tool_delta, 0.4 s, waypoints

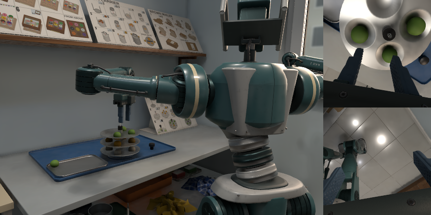R 603 149 1190, 0 100 0, 97 0 26, 110. L -167 230 1124, -2 100 2, 44 0 90, 44. Base. Camera 419, 0 15 99, 100 -2 0

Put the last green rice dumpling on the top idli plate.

R500500500 L580369556502513480500
